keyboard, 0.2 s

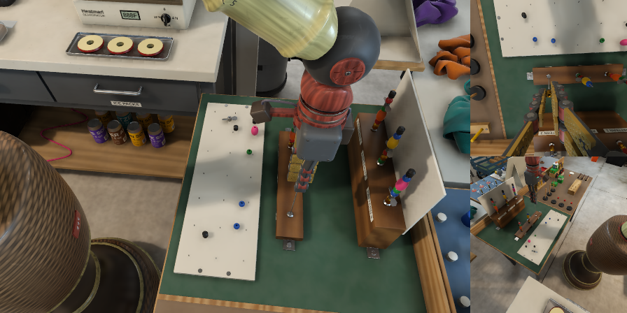R 113 508 305, 1 100 0, 10 0 99, 9. Camera 665, 0 82 57, 100 1 0

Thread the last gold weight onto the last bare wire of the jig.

> a1 f7 x1
